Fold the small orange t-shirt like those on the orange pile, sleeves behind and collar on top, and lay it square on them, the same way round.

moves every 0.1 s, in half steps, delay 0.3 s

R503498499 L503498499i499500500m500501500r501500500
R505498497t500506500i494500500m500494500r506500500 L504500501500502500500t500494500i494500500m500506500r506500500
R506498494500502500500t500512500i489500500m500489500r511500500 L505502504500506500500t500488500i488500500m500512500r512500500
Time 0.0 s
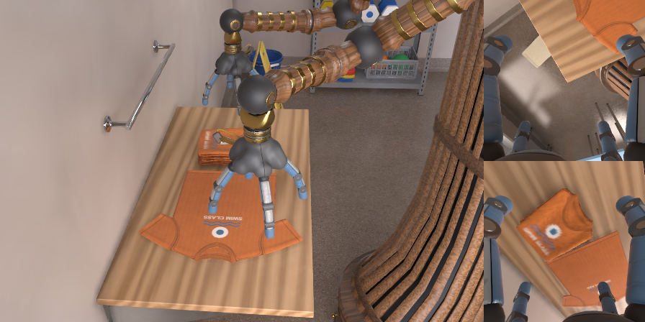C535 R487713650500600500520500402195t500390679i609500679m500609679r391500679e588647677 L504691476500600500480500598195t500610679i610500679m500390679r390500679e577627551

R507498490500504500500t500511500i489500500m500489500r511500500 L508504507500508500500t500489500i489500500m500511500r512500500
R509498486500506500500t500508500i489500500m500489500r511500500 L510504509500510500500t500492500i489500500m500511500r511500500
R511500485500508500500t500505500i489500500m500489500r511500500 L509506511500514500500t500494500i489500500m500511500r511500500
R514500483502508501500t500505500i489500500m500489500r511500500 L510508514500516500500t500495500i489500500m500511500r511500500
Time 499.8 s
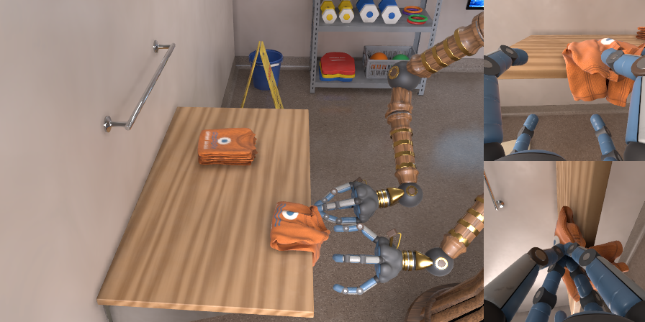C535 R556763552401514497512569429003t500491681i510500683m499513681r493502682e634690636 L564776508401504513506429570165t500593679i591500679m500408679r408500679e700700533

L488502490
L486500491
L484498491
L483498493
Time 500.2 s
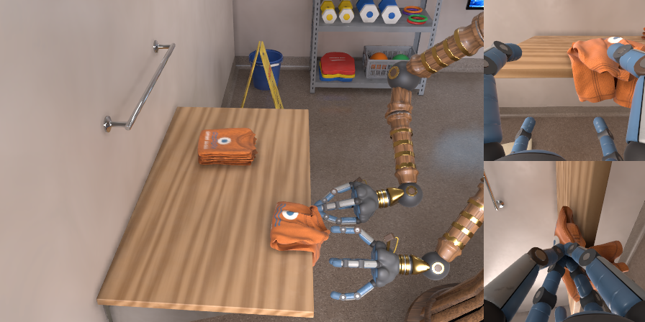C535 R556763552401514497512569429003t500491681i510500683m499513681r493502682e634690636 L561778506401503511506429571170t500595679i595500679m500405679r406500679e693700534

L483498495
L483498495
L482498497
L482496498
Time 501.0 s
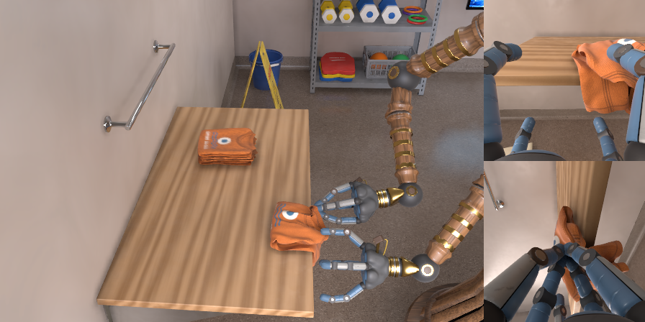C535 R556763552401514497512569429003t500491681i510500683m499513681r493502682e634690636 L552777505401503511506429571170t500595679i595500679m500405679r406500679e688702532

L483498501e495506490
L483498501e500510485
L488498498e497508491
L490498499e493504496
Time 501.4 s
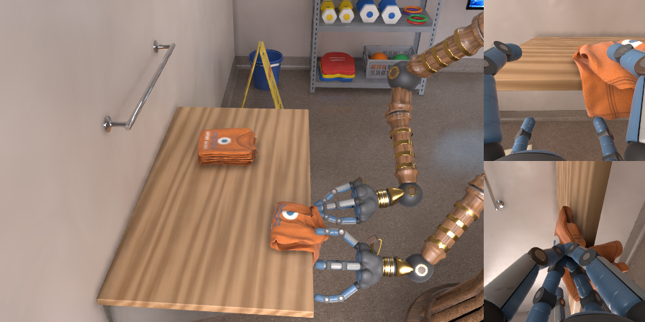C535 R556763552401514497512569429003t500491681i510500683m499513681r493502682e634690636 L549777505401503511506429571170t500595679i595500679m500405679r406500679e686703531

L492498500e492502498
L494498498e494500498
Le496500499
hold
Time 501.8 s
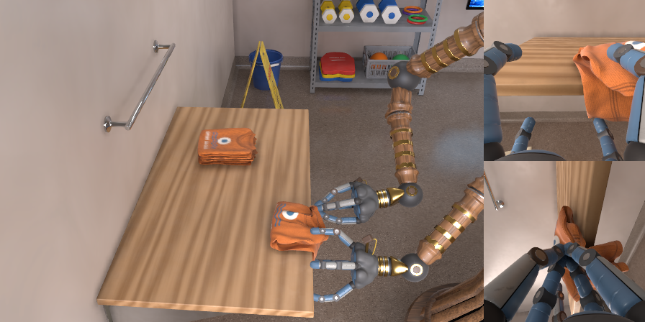C535 R556763552401514497512569429003t500491681i510500683m499513681r493502682e634690636 L546777505401503511506429571170t500595679i595500679m500405679r406500679e685704529

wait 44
L501502498i501500500m500499500r499500500
L501504498t500506500i506500500m500494500r493500500
L501504498t500510501i512500500m500488500r488500500
L503504499t500507501i511500500r489500500
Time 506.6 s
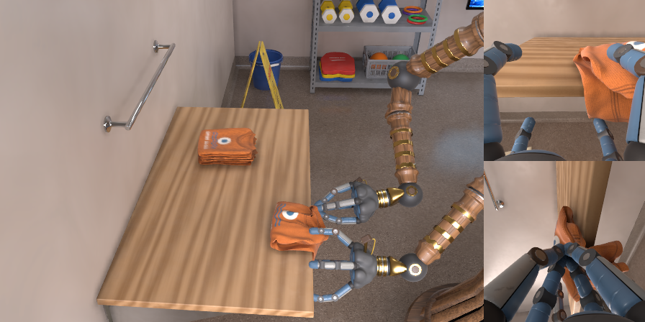C535 R556763552401514497512569429003t500491681i510500683m499513681r493502682e634690636 L545777505401503511505429571170t500595679i595500679m500405679r406500679e685704529

L503504499t500506500
L501504496
hold
L501502498
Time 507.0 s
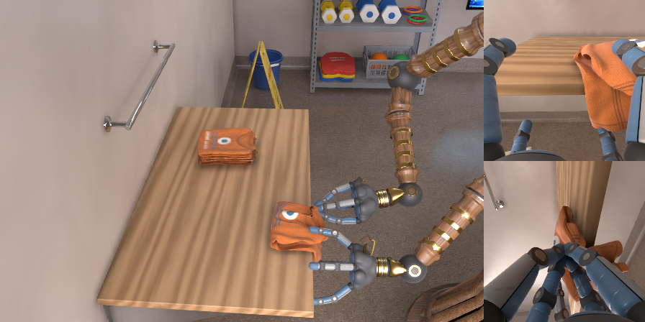C535 R556763552401514497512569429003t500491681i510500683m499513681r493502682e634690636 L545779505401503511505429571192t500605679i607500679m500393679r393500679e684704529

L499500497
L495500494
hold
L497498495
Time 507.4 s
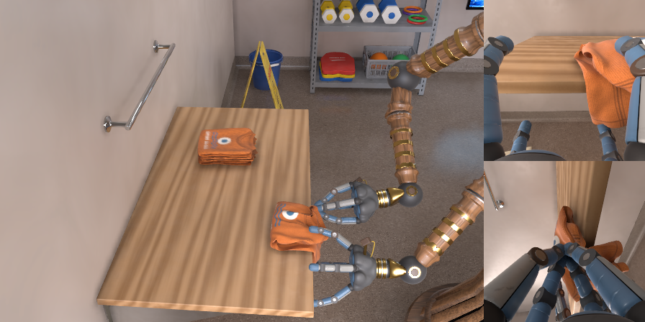C535 R556763552401514497512569429003t500491681i510500683m499513681r493502682e634690636 L545779505401503511506429571195t500607679i608500679m500393679r392500679e683705528

L499498496
hold
hold
hold
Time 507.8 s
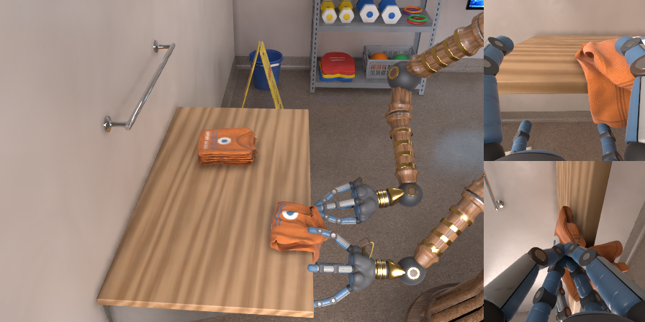C535 R556763552401514497512569429003t500491681i510500683m499513681r493502682e634690636 L544779504401503511506429571195t500607679i608500679m500393679r392500679e683705527

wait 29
Lt500502500
Lt500516493
hold
hold
hold
hold
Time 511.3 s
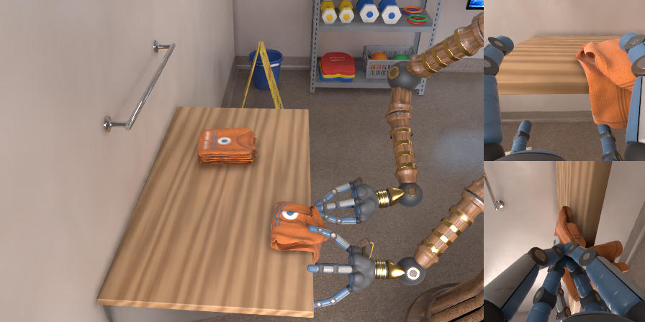C535 R556763552401514497512569429003t500491681i510500683m499513681r493502682e634690636 L544779504401503511506429571195t500620673i608500679m500393679r392500679e683705527

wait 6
L497498501
L491498501
L487498502
L484500503
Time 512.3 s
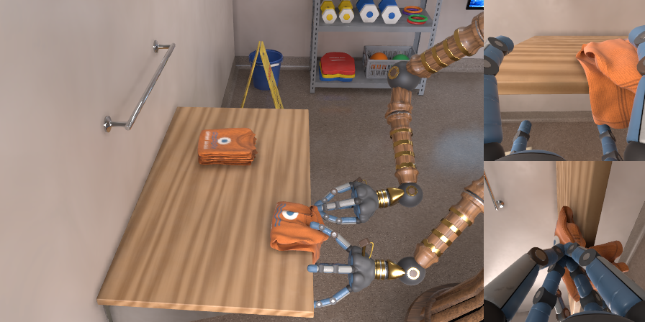C535 R556763552401514497512569429003t500491681i510500683m499513681r493502682e634690636 L544779504401503511506429571195t500623672i608500679m500393679r392500679e682705527

L483500507
L482498505
L482498503
L484498505
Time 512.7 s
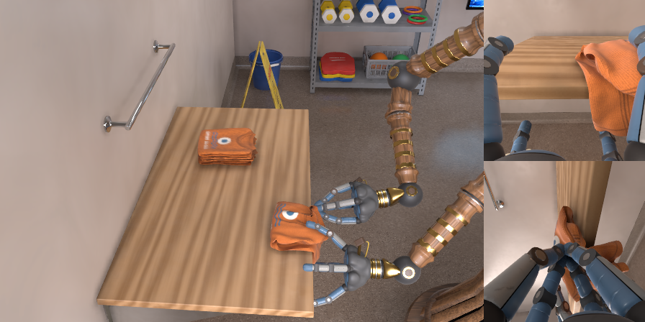C535 R556763552401514497512569429003t500491681i510500683m499513681r493502682e634690636 L539779506401503511506429571195t500623672i608500679m500393679r392500679e679705527

L486498504
L491498503
L496498501
hold
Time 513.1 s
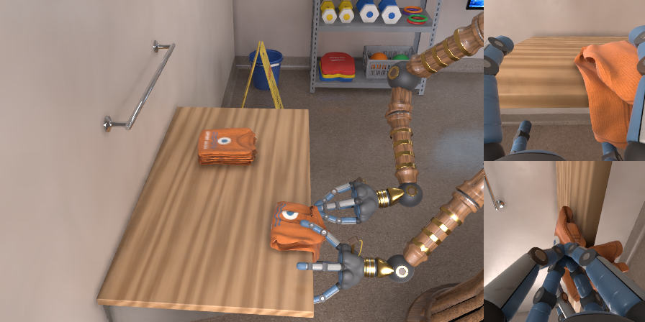C535 R556763552401514497512569429003t500491681i510500683m499513681r493502682e634690636 L536779507401503511505429570195t500623672i608500679m500393679r392500679e676705526

hold
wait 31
L501494498
L503490499
L503486499
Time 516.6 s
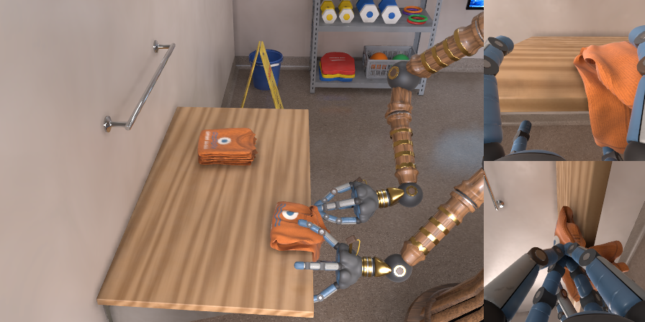C535 R556763552401514497512569429003t500491681i510500683m499513681r493502682e634690636 L535779507401503511506429571195t500623672i608500679m500393679r392500679e676705526

L505484497
L507482498e513496504
L511482499e517496505
L517484499e518494510
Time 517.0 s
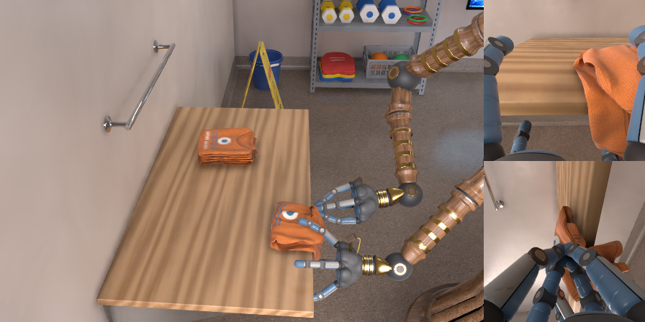C535 R556763552401514497512569429003t500491681i510500683m499513681r493502682e634690636 L536776507401503511505429571195t500623672i608500679m500393679r392500679e677704528

L523484499e522494511
L526486498
L526486498
L524486497
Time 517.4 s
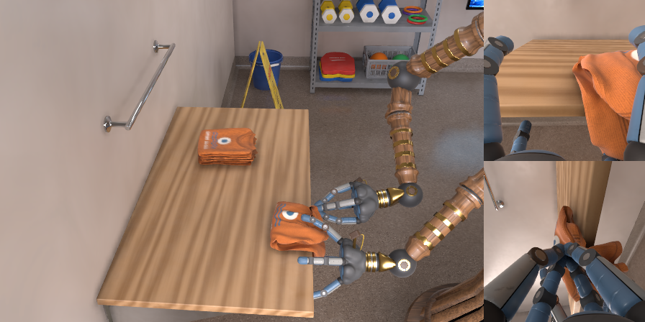C535 R556763552401514497512569429003t500491681i510500683m499513681r493502682e634690636 L540773507401504511505429571195t500623672i608500679m500393679r392500679e682703530

L524486497
L524486497
L521482498
L519480500
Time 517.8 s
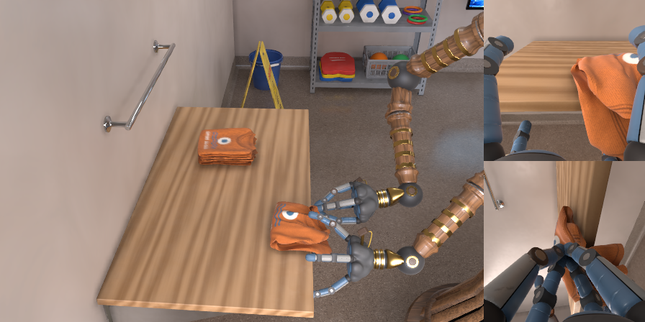C535 R556763552401514497512569429003t500491681i510500683m499513681r493502682e634690636 L545770507401504511505429571195t500623672i608500679m500393679r392500679e687702532

L516478497500498500500
L511476499
L508474500
L505474497
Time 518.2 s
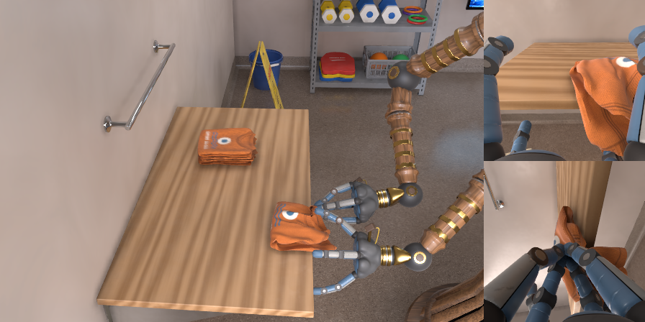C535 R556763552401514497512569429003t500491681i510500683m499513681r493502682e634690636 L548767507401504511505429571195t500623672i608500679m500393679r392500679e692699535

L503472499
L503472499
L503476499e498488512
L501480498e488484517
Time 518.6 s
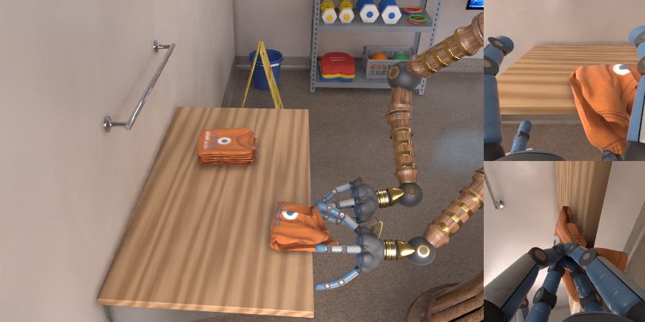C535 R556763552401514497512569429003t500491681i510500683m499513681r493502682e634690636 L549761507401504511505429571195t500623672i608500679m500393679r392500679e694697537

L501482498e486484519
L501486498e490490512
L501490498
hold
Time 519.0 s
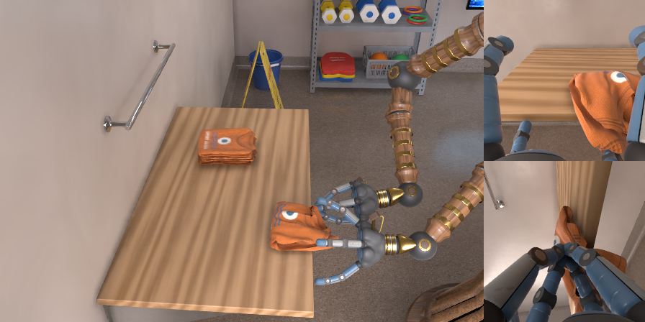C535 R556763552401514497512569429003t500491681i510500683m499513681r493502682e634690636 L549757507401504511505429571195t500623672i608500679m500393679r392500679e694694541

L503496499
hold
hold
hold
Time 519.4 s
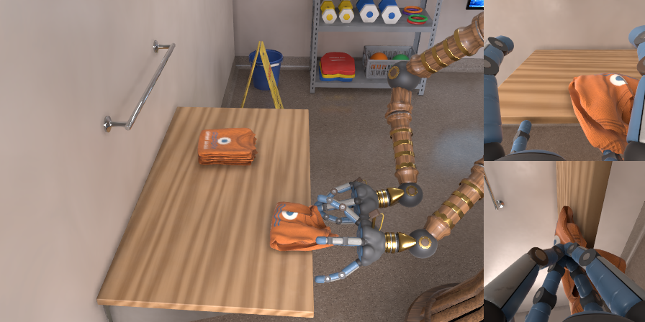C535 R556763552401514497512569429003t500491681i510500683m499513681r493502682e634690636 L549756507401504510505429571195t500623672i608500679m500393679r392500679e693693541

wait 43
L502502501t500483507i497500500m500504500r504500500
L503506505t500477507i491500500m500509500r510500500
L503506505t500478505i488500500m500512500r512500500
L503504503501502498500t500488501i489500500m500512500r512500500
L501502503t500493500i489500500m500512500r512500500
L501502503t500495500i489500500m500512500r512500500
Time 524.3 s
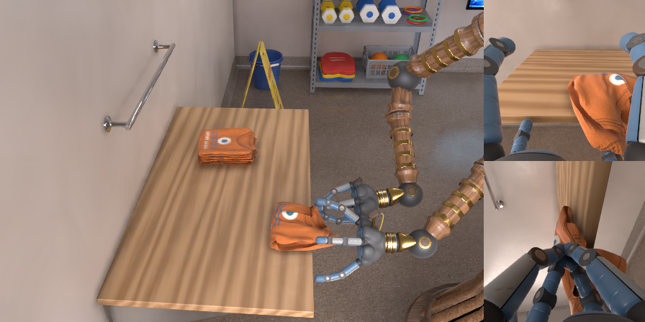C535 R556763552401514497512569429003t500491681i510500683m499513681r493502682e634690636 L549757508401504510505429571179t500601679i598500679m500402679r402500679e693693541

L501504504t500494500i489500500m500512500r512500500
L503504505501500498500t500492500i489500500m500512500r512500500
L501502503t500491500i488500500m500512500r512500500
L501502503t500490500i488500500m500512500r512500500
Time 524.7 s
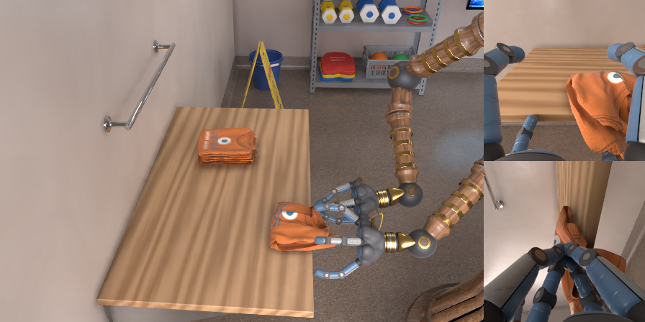C535 R556763552401514497512569429003t500491681i510500683m499513681r493502682e634690636 L549758509401505511505429571155t500592679i585500679m500417679r417500679e693693541

L501504503t500490500i488500500m500512500r512500500
L503504503t500490500i488500500m500512500r512500500
L501502503501500498500t500491500i488500500m500512500r512500500
L501502503t500490500i488500500m500512500r512500500
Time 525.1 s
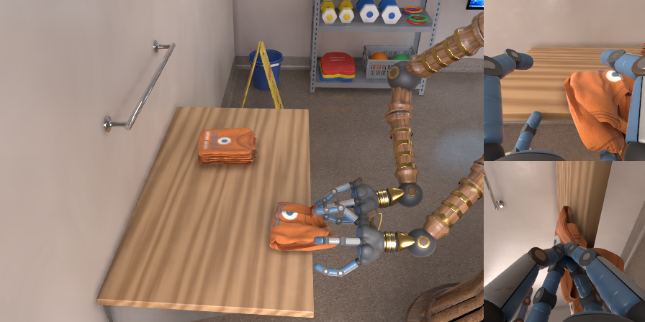C535 R556763552401514497512569429003t500491681i510500683m499513681r493502682e634690636 L549758510401505511504429570131t500581679i572500679m500430679r429500679e693693542

L501502503t500488500i488500500m500512500r512500500
L503502503500502500500t500488500i488500500m500512500r512500500
L503502503t500488500i489500500m500505500r505500500
L501504503499500497500t500488500i494500500m500505500r505500500
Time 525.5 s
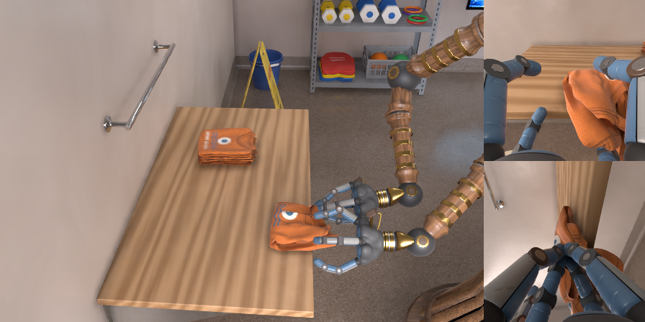C535 R556763552401514497512569429003t500491681i510500683m499513681r493502682e634690636 L549760511401506511504429570099t500566679i555500679m500447679r446500679e693693542

L501504503t500488500i496500500r504500500
L501502504t500498499i494500498m500506498r506500498
L503502505t500492497i482500495m500518495r518500495
L503502503501502498500t500499500i499500500m500500501r500499500
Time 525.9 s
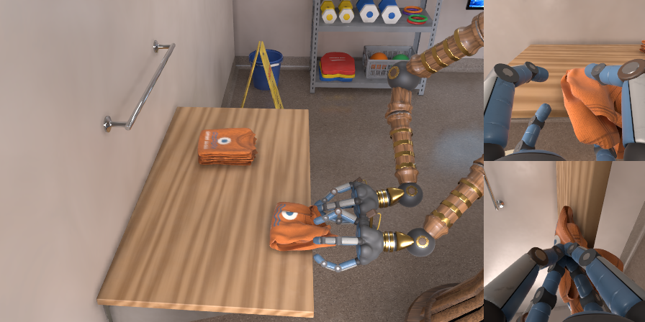C535 R556763552401514497512569429003t500491681i510500683m499513681r493502682e634690636 L549761512401507512503429571076t500550679i546500679m500454679r453500679e693692542

L501504503t500493499i495500499m500505499r505500499
L501502503t500499501i510500502m500491502r492500502
L501502503t500500501
L503502503
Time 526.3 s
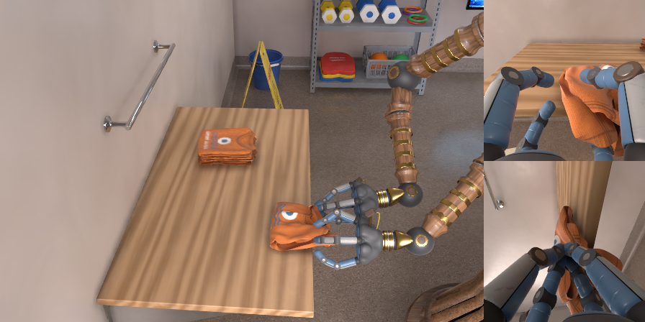C535 R556763552401514497512569429003t500491681i510500683m499513681r493502682e634690636 L549761513401508513503429571064t500546678i537500677m500462678r461500677e693693542

L503504503501500498500r498500501
L503504505
L501502503
L501502503
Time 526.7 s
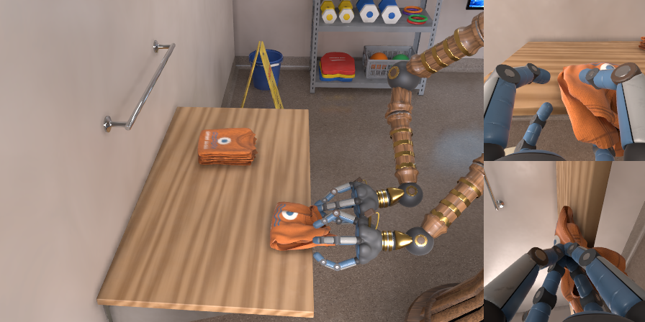C535 R556763552401514497512569429003t500491681i510500683m499513681r493502682e634690636 L549763515401509513503429571070t500545679i545500678m500456678r456500678e693692542

L501502503501502498500
L501502503
L503502503
L503504503
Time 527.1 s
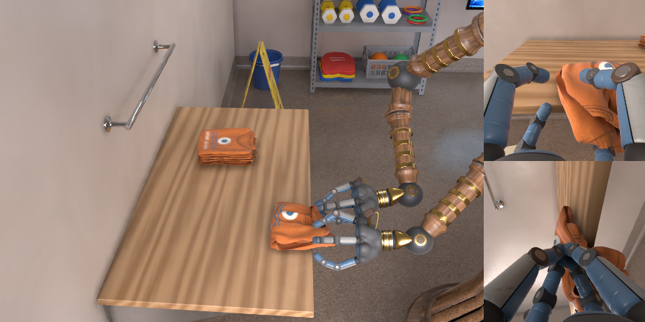C535 R556763552401514497512569429003t500491681i510500683m499513681r493502682e634690636 L549763516401510513502429570070t500545679i545500678m500456678r455500679e693692542

L503504503
L501504503501500498500
L501502503
L501502503
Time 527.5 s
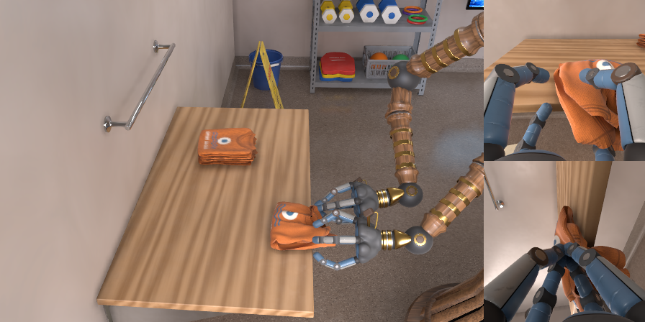C535 R556763552401514497512569429003t500491681i510500683m499513681r493502682e634690636 L550764517401510513502429571070t500545679i545500678m500456678r455500679e692692542

L503502503
L503502503
L503504505501502498500
hold
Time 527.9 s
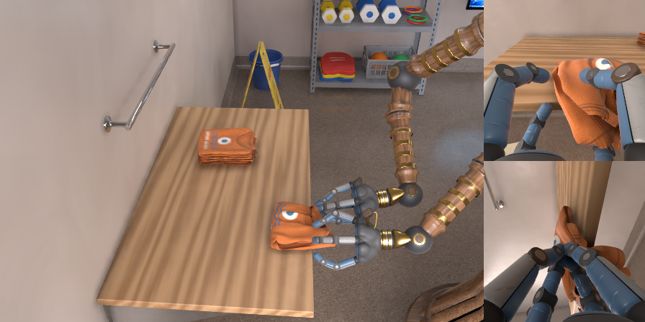C535 R556763552401514497512569429003t500491681i510500683m499513681r493502682e634690636 L550765518402511513502429570070t500545679i545500678m500456678r455500679e692692542

L502502501
L502500501
hold
hold
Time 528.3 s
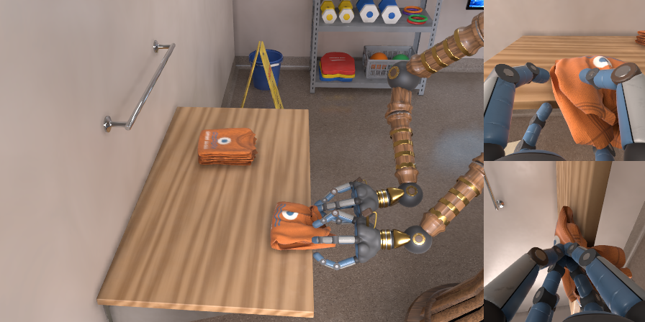C535 R556763552401514497512569429003t500491681i510500683m499513681r493502682e634690636 L550766519402512514502429570070t500545679i545500678m500456678r455500679e692692542

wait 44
L503500499
L502502501499500496500t500495500i496500500m500504500r505500500
L499504502498500493500
L499506502500502494500t500495500m500504500r505500500
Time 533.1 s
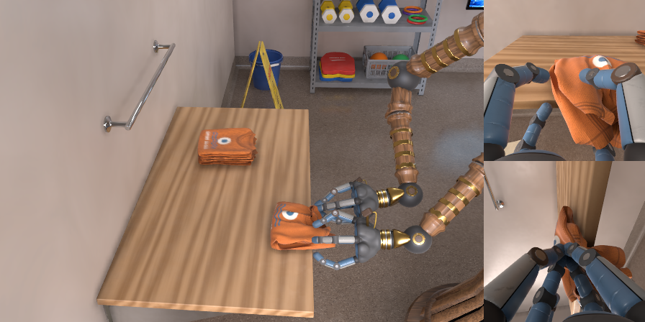C535 R556763552401514497512569429003t500491681i510500683m499513681r493502682e634690636 L550766519402512514502429570070t500545679i545500678m500456678r455500679e692692542

L501506503500502494500t500495500i496500500m500504500r505500500
L501504503500502494500t500495500m500504500r505500500
L501502503500502492500t500495500i496500500m500504500r505500500
L500502500500502492500t500495500i496500500m500504500r505500500
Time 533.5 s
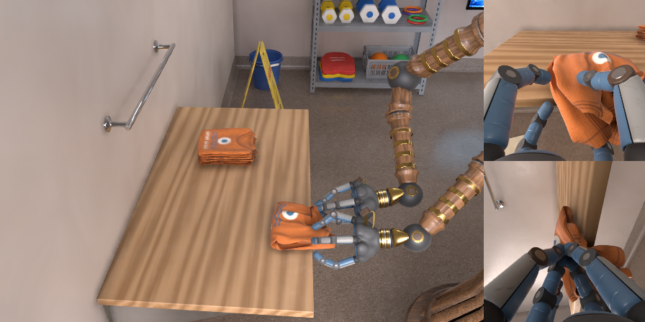C535 R556763552401514497512569429003t500491681i510500683m499513681r493502682e634690636 L550768520403517515498430571057t500537679i540500678m500461679r462500679e693692543

L499502502500500494500t500495500i496500500m500504500r505500500
L501502503500500494500t500495500i496500500m500504500r505500500
L503500503500502492500t500495500i496500500m500504500r505500500
L501500503500502492500t500495500i496500500m500504500r505500500
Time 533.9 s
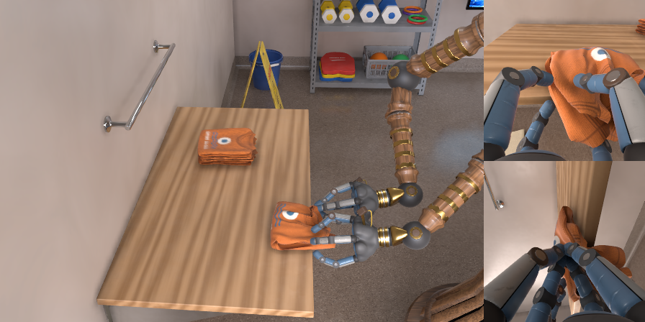C535 R556763552401514497512569429003t500491681i510500683m499513681r493502682e634690636 L549769521404523516495430571046t500531679i535500678m500466679r468500679e693691544

L501500503500502494500t500495500i496500500m500505500r506500500
L501500503500502494500t500495500i496500500m500505500r506500500e499498502
L502498501500502494500t500495500i496500500m500505500r506500499
L502498501t500495500i496500500m500505500r506500499
